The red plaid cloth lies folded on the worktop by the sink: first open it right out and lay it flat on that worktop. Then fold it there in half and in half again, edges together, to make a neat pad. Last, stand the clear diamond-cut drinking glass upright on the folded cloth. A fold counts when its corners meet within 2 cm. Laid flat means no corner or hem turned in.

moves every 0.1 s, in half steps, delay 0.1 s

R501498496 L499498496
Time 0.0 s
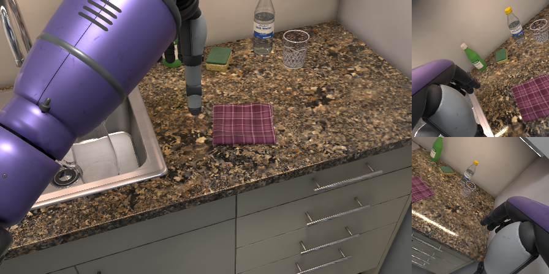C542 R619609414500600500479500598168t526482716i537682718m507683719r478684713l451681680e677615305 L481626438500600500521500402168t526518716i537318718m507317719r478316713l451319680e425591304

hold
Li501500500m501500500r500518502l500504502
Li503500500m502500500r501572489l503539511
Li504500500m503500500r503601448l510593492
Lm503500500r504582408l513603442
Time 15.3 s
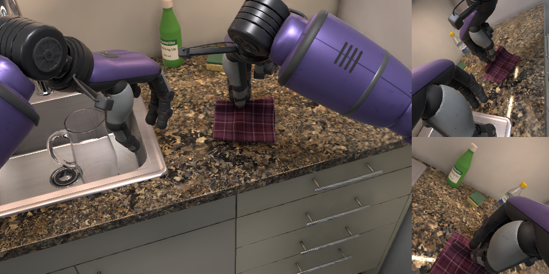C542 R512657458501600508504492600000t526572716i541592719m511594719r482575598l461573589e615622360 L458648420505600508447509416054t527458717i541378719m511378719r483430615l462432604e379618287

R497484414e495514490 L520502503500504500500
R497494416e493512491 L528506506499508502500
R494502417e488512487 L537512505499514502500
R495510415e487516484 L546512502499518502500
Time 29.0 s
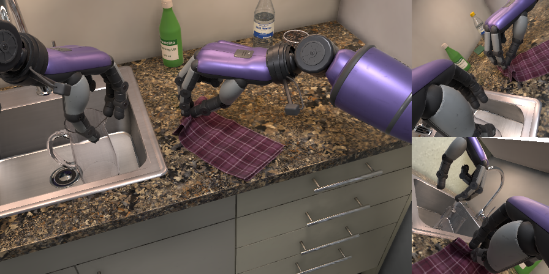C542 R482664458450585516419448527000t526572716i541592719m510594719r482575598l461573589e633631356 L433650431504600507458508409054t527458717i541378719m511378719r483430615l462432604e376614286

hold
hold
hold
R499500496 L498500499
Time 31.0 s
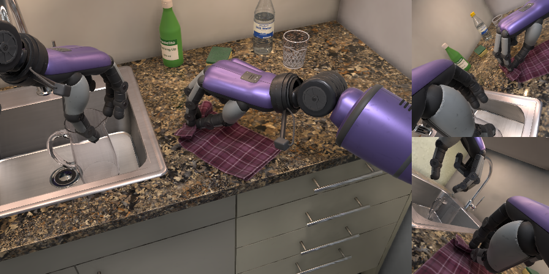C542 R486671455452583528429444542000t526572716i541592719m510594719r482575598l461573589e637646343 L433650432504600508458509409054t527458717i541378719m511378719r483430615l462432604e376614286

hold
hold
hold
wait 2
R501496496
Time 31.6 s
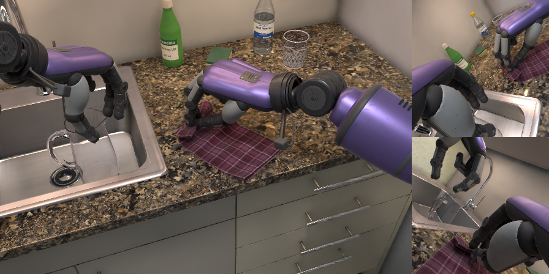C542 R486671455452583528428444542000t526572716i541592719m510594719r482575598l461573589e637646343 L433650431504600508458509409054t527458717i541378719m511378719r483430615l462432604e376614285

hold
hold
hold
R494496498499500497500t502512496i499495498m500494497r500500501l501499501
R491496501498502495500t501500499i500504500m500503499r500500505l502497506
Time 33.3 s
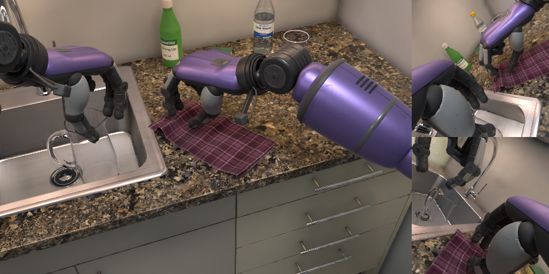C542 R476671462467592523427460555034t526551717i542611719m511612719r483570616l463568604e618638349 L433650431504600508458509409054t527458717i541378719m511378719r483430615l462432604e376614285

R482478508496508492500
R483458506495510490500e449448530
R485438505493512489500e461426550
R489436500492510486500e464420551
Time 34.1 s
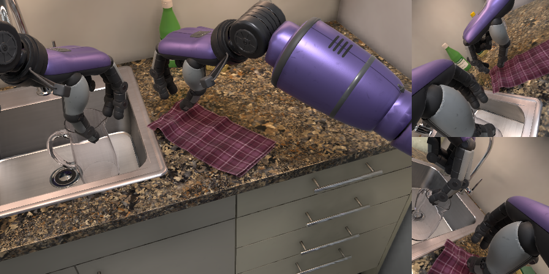C542 R473659465480596519429473565033t526552717i542612719m511612719r483570616l463568604e608623358 L433650431504600508458509409054t527458717i541378719m511378719r483430615l462432604e376614285

hold
R516498485496514499500t500502500i500498500m500498500 L507496505500502500500
R535498474494530498500i500499500r500500499l500500499 L513498511499504502500
R543498471494536498500i500499500r499500500l501500500 L517498512497506501500
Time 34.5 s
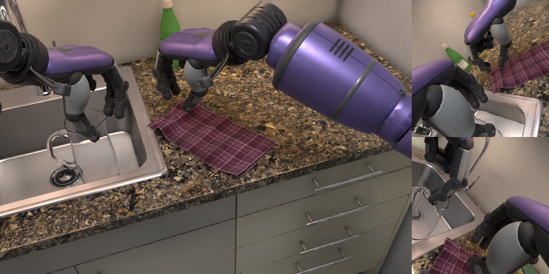C542 R475659463481597518434474571031t526553717i542611719m511611719r483570616l463568604e608624357 L433650433504600508457509410054t527458717i541378719m511378719r483430615l462432604e376614286

R544500473493534495500t500502500i500498500m500498500r500500499l501500499e494502498 L519496513499506502500
R539500476492534493500t500500501i500499500m501500500r500500501l501500501e495482513 L513494516502506501500
R539500476491534490500t500499500m500501500e485482512 L514496514502506501500
R539500474490534492500i500501500m500501500e470488502 L515496512500504500500
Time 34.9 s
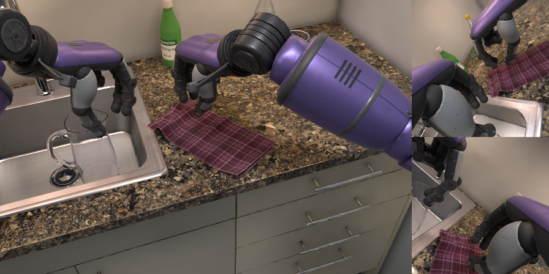C542 R485659458486597519456477587029t526554718i542609719m511609719r483570616l463568604e612630354 L436650436504600506453507412054t527458717i541378719m511378719r483430615l462432604e380613292

R539498474490534492500e466488500 L515496512500504500500
R541496476490534492500e471476511 L514496514502506501500
R539498476488534491500e475466521 L515500512502506501500
R541498476488534491500e472468519 L516498514502504501500
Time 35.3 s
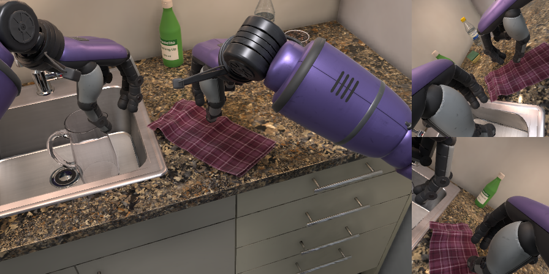C542 R494659453492598516480482596030t526553717i542610719m511610719r483570616l463568605e611632352 L440650439503600504449506414054t527458717i541378719m511378719r483430615l462432604e383612296

R542498477488534491500e472466519 L517498517500504500500
R541500475488534491500e475462523 L524500522500506500500
R542500477490536492500e472466518 L529504525499506502500
R542504477489536494500e473468516 L536512535501506503500
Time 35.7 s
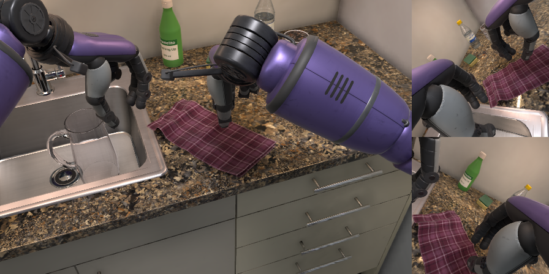C542 R503659448497599512506488599030t526553717i542610719m511610719r483570616l463568605e610629354 L444651444504600503445505417054t527458717i541378719m511378719r483430615l462432604e387610301

R543508475487534495500e477468517 L545514546501508503500
R542510477487532495500e476474513 L554522556499508504500
R539514480489530496500e473484505 L562526563501508504500
R537516481488528498500e478480509 L568528565501508504500
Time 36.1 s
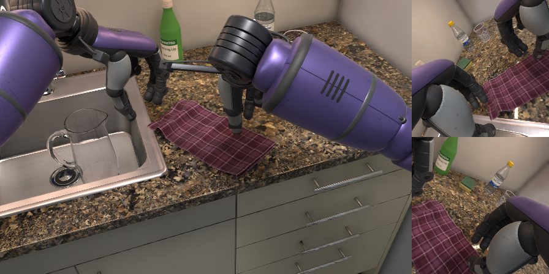C542 R512661443499600506531494595030t526553717i542610719m511610719r483570616l463568605e610627356 L453655454503600499439501420054t527458717i541378719m511378719r483430615l462432604e398607313

R535514481490528498500e486476514 L567528563502508505500
R532510482490526498500e483478511 L563522561505506504500
R531512484490524498500 L560524556505506504500
R521508489492516497500 L539514538
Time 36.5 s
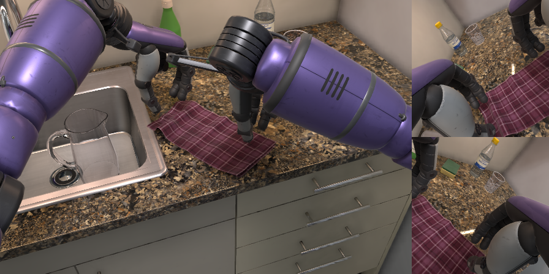C542 R520665439498600501550500587030t526553717i542610719m511610719r483570616l463568605e610626356 L467662468501600495434497425054t527458717i541378719m511378719r483430615l462432604e417599328

R507502492 L517504512509500503500
R500496494497502497500
R496494494 L496496494
hold
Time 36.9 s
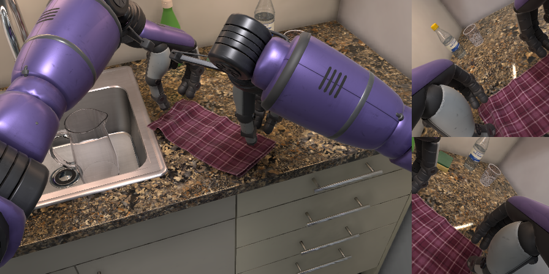C542 R521666438498600498554503584030t526553717i542610719m511610719r483570616l463568605e609627356 L470663472499600497433497426054t527458717i541378719m511378719r483430615l462432604e425596333

hold
hold
R501496498 L499492496
hold
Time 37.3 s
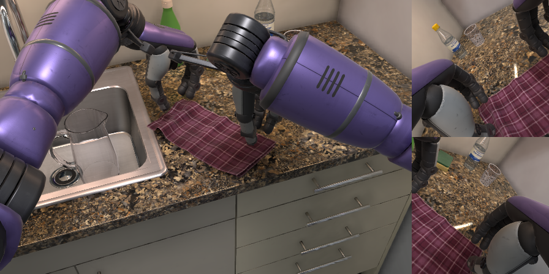C542 R522666438499600498554502584030t526553717i542610719m511610719r483570616l463568605e608626356 L470664472499600498433498426054t527458717i541378719m511378719r483430615l462432604e424598332

L501494496
L501496496
R501498498
hold
R501502498 L501502498
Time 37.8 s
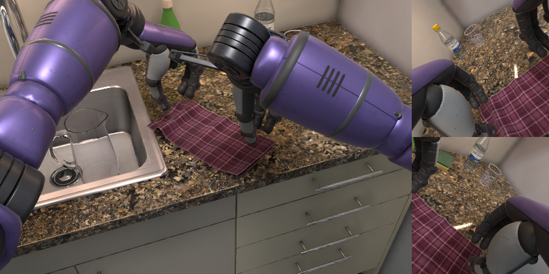C542 R522666438499600498554502584030t526553717i542610719m511610719r483570616l463568605e608626356 L471664472499600498433498426054t527458717i541378719m511378719r483430615l462432604e424598332

R501520498 L498526499
R501532498 L494544500
R501532498 L494542498
R501524498 L499526497
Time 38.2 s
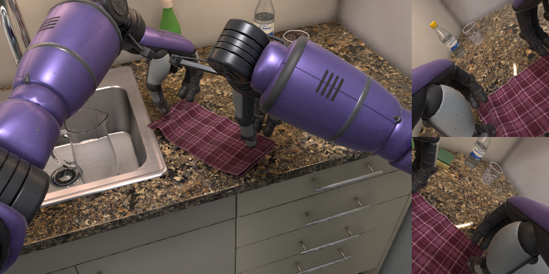C542 R522670438499600497554503584030t526553717i542610719m511610719r483570616l463568605e608628355 L470669472499600498433498426054t527458717i541378719m511378719r483430615l462432604e426599332

R502520494 L502514494
R502516494 L503514492
R501510498
Rr500500499 L499502497
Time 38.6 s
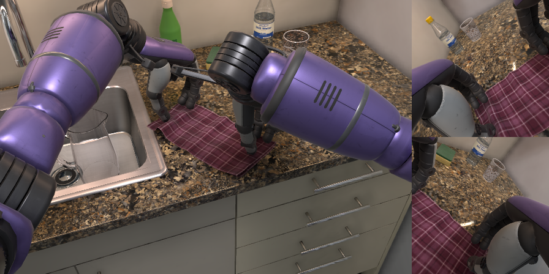C542 R522674438499600498554502584030t526553717i542609719m511610719r483570616l463568605e609630354 L470674472499600498433498426054t527458717i541378719m511378719r483430615l462432604e427601332

L497502497i500499501m500499501
Rm500502501
R505506498498496499500i500502501 L499502496499496502500m501499501
R522506504498488499500 L504502489499488502500
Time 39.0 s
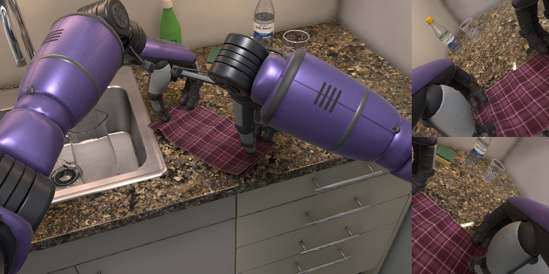C542 R522674438499600499555501584029t526553717i541609719m511609719r483570616l463568605e609630353 L470674472500600499433499426054t527458717i541378719m511378719r483430615l462432604e426601331

R540506513499480502500e552500515 L509504480499480502500
R550506520497476501500i500503501m500502501 L513504475497476501500m500499501
R551506523497476501500 L516504474498476499500e501512496
R546506525497476501500i501504501m500503501 L513506475498476499500
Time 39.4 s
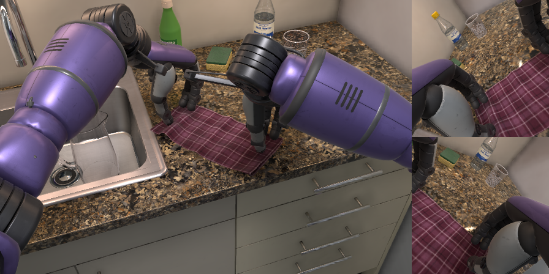C542 R528674441500600499543501590029t527553717i541608719m511609719r483570616l463568605e619631355 L472674469499600499443499418055t527458717i541378720m512377719r483430615l462432604e421607327

R544506527497474501500t500501501 L511504474497476501500
R542506530497474501500 L514504473496476501500
R541506534497474501500i500504501 L516504474496474501500
R536506536499472502500t499500500 L514504473496472501500
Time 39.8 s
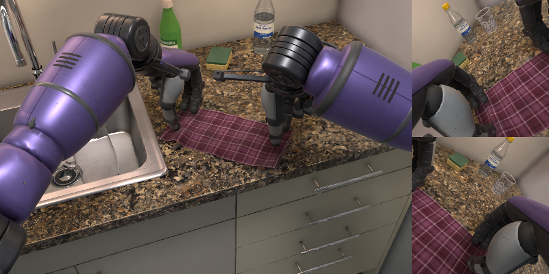C542 R536674447500600499525501597029t527554718i542609719m511611719r483570616l463568605e633631357 L475674465500600500460500408055t527458717i541377720m511377720r483430615l462432604e416612321

R531506532499476502500 L513504475496476501500m499500500
R521506518499488502500 L508504484496488501500
Rm501501500 Lm500500499
R503508497502500501500i501504501 L498504499
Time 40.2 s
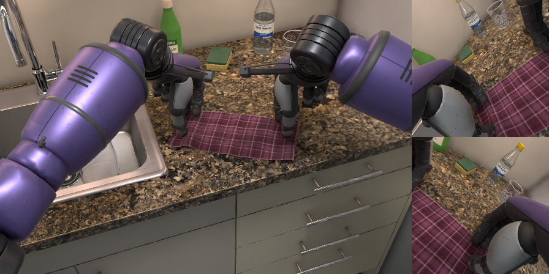C542 R542674453500600497508503600030t526555718i541610719m511611719r483570616l463568605e643629358 L478674460501600500476500403055t527458717i541377720m511377720r483430615l462432604e415617318

hold
L499504497497500501500i500500499m500501500
Rt500499500m500500501
Rt500506499i500496500m499496500
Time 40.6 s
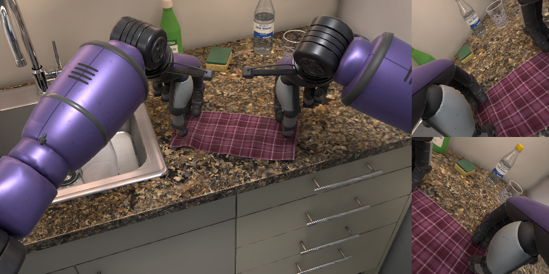C542 R542674453499600499508501600030t526555718i542610719m512611719r483570616l463568605e644629358 L478674460501600499476499403055t527458717i541377719m511377719r483430615l462432604e415616318

Ri500495500m499495500 Li500499500
Ri500495500m500495500 Lt500498500r500500499l501500499
R501508496t500503500i500495500m500495500 Lt500495499i500501500m500502500r500500495l501499495
Rt500503500i500495500m500495500
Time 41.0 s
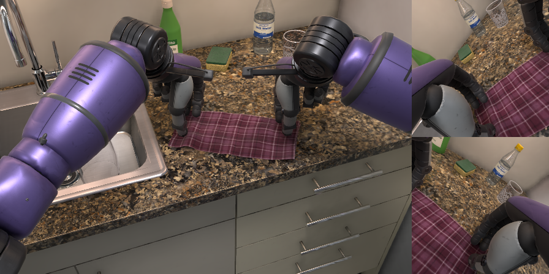C542 R542674454499600499508501600020t526560717i542606719m511606719r483570616l463568605e644629358 L478674460500600499476499403054t527458717i542377719m511378719r483430615l463432604e415616318

Ri500495500m500495500 Lr500500495l501499496
Rt500503500i500495500m500495500 Lt499504501i500500501m500499501r500500499l501500500
Rt500503500i500495500m500495500 Lm500498501r500500504l500502504
Rt500504500i499495500m500495500 Li500499501r500500504
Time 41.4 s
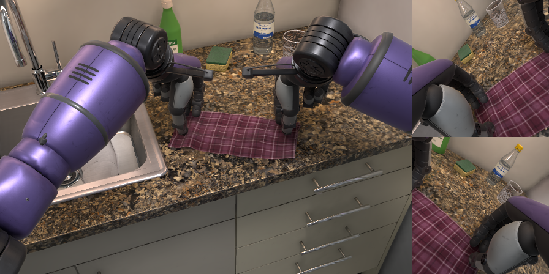C542 R542674454499600499508501600011t526562717i542600719m511600719r483570616l463568605e644629358 L478674460500600499476499403050t527455717i542378719m511379719r483430610l463430599e415616318

Rt500504500i499495500m500495500 Lr500500504l500500503
Rt500505500i500494500m500495500 Lt500501500l500499502
Rt500505500i500494500m500494500 Lm500498501
Rt499505500i500494500m500494500
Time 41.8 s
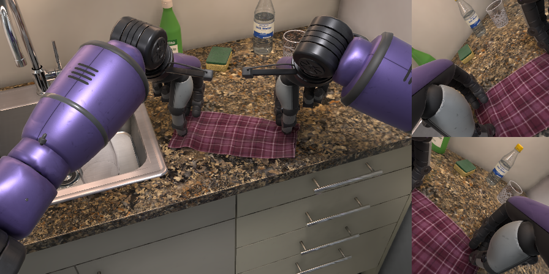C542 R542674454499600499508501600002t527566718i542594720m511594720r483570616l463568605e644629358 L478674460500600499476499403054t526458718i542378720m511378719r483430615l462432604e415616318

Rt499506500m500494500 Lm499498501l501500500
Rt499506499i500497499m500499499 Li500499500
Rt499504499i499497499m499498499
Rt500511496i499495498m499494497r500500497l500500498 L499506497
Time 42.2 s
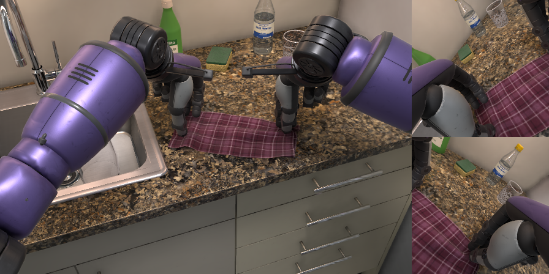C542 R542674454500600499508501600000t527569719i542588720m512590720r483570616l463568605e643629358 L478674460500600499476499403055t526459718i542378720m511378719r483430615l463431604e415616318

Rt501517494i498492497m499490496r500500495l501500495
Rt501520493i497491496m499489495r500500495l501501495
R501508496r500500495l502501496 Lm500498500
Rr500501495l501501496 Li500498500
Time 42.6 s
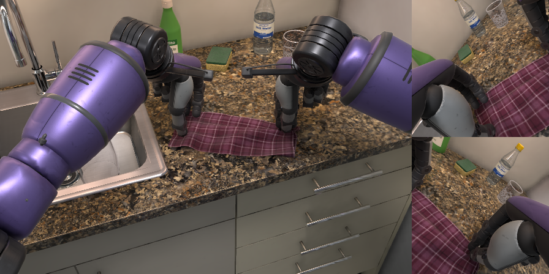C542 R542674454500600499508502600000t527572717i542587719m511588719r483570611l463569600e643629358 L478674460500600499476499403055t526459718i542378719m511378719r483430615l463431604e415616318

Rr500501495l501501496
Rr500501495l500501496 Lm501499501
Rr499501495l500501496
Rr499501495l500501496
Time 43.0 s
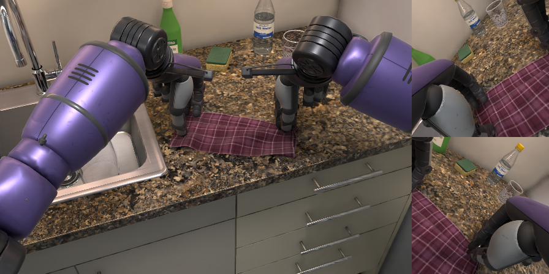C542 R542674454500600499508502600000t527573717i541588719m511587719r483571605l463570595e643629358 L478674460500600499476499403055t526459718i542377719m511377719r483430615l463431604e415616318

Rr499501496l500501496
Rr500502497l500501497 L501498498
Rr500503498l500502498 L499480497
L501460498
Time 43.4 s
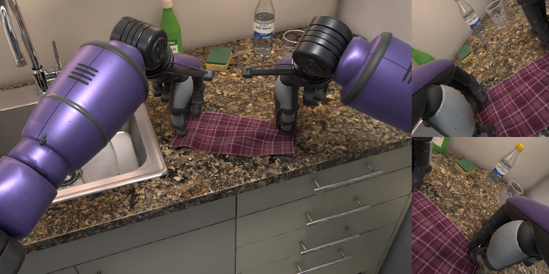C542 R542674454500600499508502600000t527573717i541588719m511587719r483572599l462572590e643629358 L478674460500600499476499403056t526459718i542377719m511377719r483430615l463431604e415616318

Rr499503499 L500444500i500501500
R504502495 L503446499m499501499
R503482497e487484512 L501464498
R501462492e487476519 L501482498m500501500
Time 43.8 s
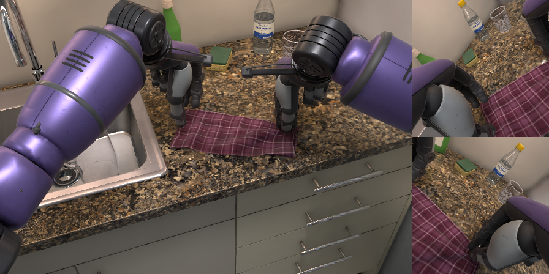C542 R542674453500600498508502600000t527573717i541588719m511587718r482575598l461574589e643629358 L477664460500600499476499403056t526459718i542377719m511377720r483430615l463431604e414613320

R496442482
R493444472
R495466479 L501496496
hold
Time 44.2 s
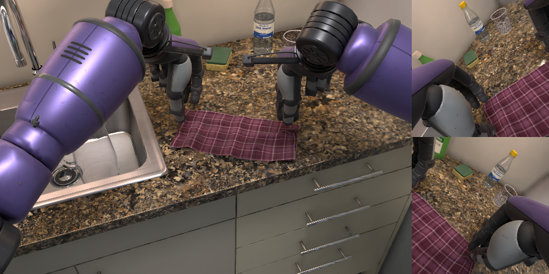C542 R542665451499600499509501600000t527573717i541588719m511587718r482575598l461574589e644627360 L477663460500600498476498403055t526459718i542377719m511377720r483430615l463431604e414611321

Rt499500500i500502500m500504501r500498505l502498505
Rr500496509l502496509
Rt500503499i500500499m500502500r500497510l501496509
Rt500505498i499497498m500499499r500501499l500500499
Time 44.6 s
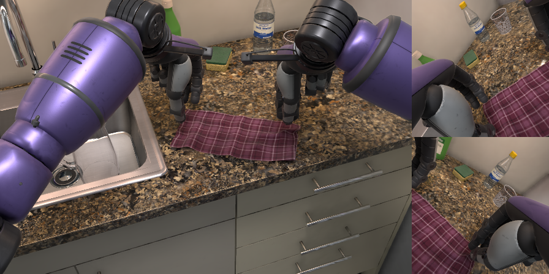C542 R542664450500600498508502600000t527573717i542591720m511589719r482573604l462571594e643626360 L477663460500600498476498403055t526459718i542377719m511377720r483430615l463431604e414611321

R501496496t500502500i499499500m500501500r500501496l501501496
Rt500501500i499499500r500500498l501501498 L501498496
hold
Rt500500499i500499499m500501500r500499503l500499503
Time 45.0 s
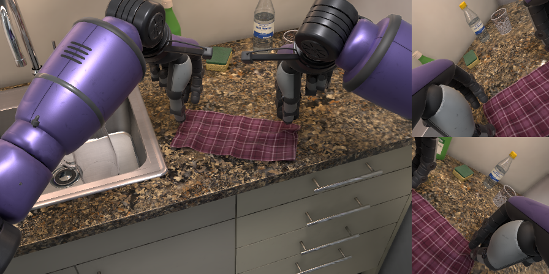C542 R542664450500600498508502600000t527574717i541592720m511590719r483572604l462570594e643626360 L478662460500600498476498403055t526459718i542377719m511377720r483430615l463431604e414612321

Rr500499504l500499504
Rt500501499i500498499
Rt499500500i500499500r500500502 L501498498t500494500i500507500m500506500
R500498500t500493501i500506501m500508501r500500503l501500502 L503500503500502500500t500490500i500511500
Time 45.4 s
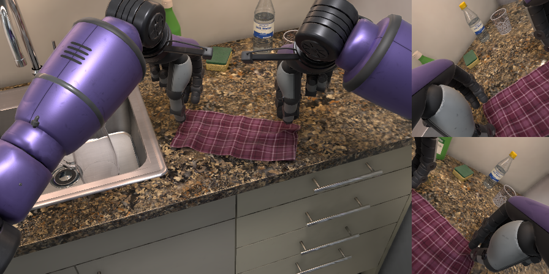C542 R542664450500600498508502600000t527573717i542591719m511591719r483571608l462569598e643626360 L478662460500600498476498403055t526459718i542377719m511377720r483430615l463431604e414612321

R501500503t500483501i500515501m500517502r500500504l501500503 L506500506t500496500i500505500m500506500
R501500504t500481501i500518500m500518500r500498505l501500503 L505500508500502500500t500497500i500504500m500506500
R503500503i500513499m500512499r500500504l500500503 L504500508502502501500t500501500i500501500m500501500
R501498503r500500503 L504502508502502501500t501494499i499504499m500502499r499500498l500500498
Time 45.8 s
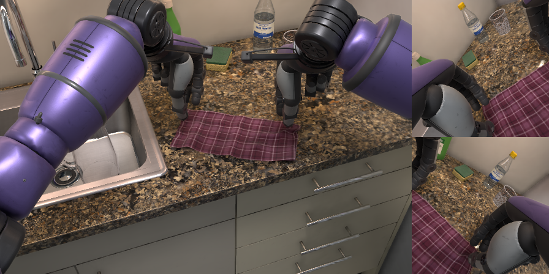C542 R542664450500600498508502600021t527558718i542605720m511606720r483571613l462569601e643626361 L478663462500600497474497403040t526452718i542386720m511385720r483430615l463431604e416611322

R501500503m500502500l501499502 L504502506502502501500t500501500i500501500r499500500l500501500
R501500503 L506502506502504501500t500496499i500503499m500504499r500500499l500500499
R503500503 L506502506t500492498i500504499m500506498r500499495l501499496
R501498503 L506500506501502498500t500500501i500499501m500500501r500500501l501500501
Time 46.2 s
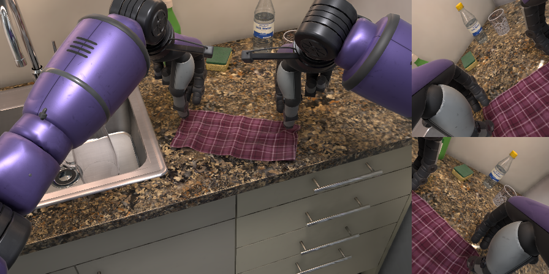C542 R542664451500600498508502600032t527553718i542611719m511612719r483571616l463568604e643626361 L479664464499600498472498404035t526449717i541389719m511388719r482430615l462432604e418610323

R501498503 L504500506501502498500t500502501i500499501m500499501r500500502l501500502
Li500498500m500497501r500500504
L501498498502500501500i500499500l500500501
hold
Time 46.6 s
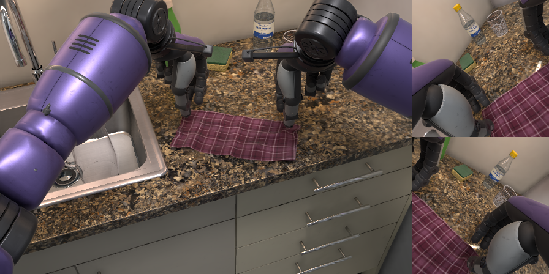C542 R542665452500600498508502600033t527553718i542611719m511612719r483571616l463568604e643626361 L480665465500600497470497404033t526448717i541389719m511389719r483430615l463431604e419609325

L499496496
hold
hold
R501500498 L501498498
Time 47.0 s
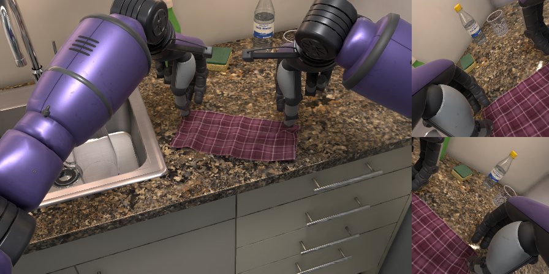C542 R542665452500600498508502600033t527553718i542611719m511612719r483571616l463568604e643626361 L480664465500600498471498404034t526448717i541388720m511388719r483430616l463432605e419609324

R501500498 L501498498
hold
hold
L510520497500504500500
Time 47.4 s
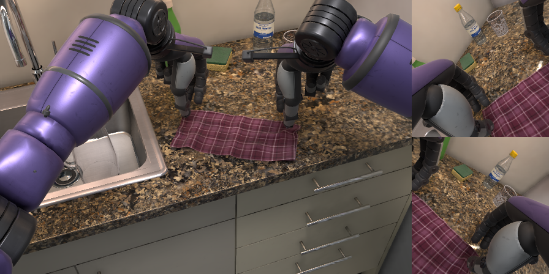C542 R542665453500600498508502600033t527553718i542611719m511612719r483571616l463568604e643626361 L480665465500600498471498404034t526448717i541388720m511388719r483430616l463432605e419609324

L518540496500508500500
L515544495500508500500
L506528496e521500508
L501520496
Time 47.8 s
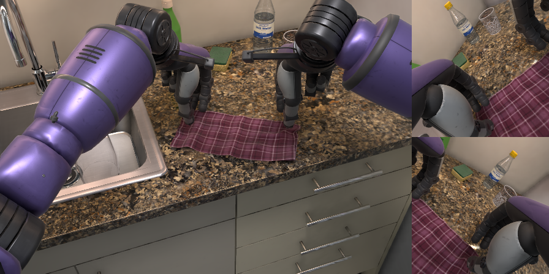C542 R542665453500600498508502600033t527553718i542611719m511612719r483571616l463568604e643626361 L482672465499600497466497406034t526448717i541388720m511388719r483430616l463432605e421611324

L499516496
R501498498 L501512496
hold
hold
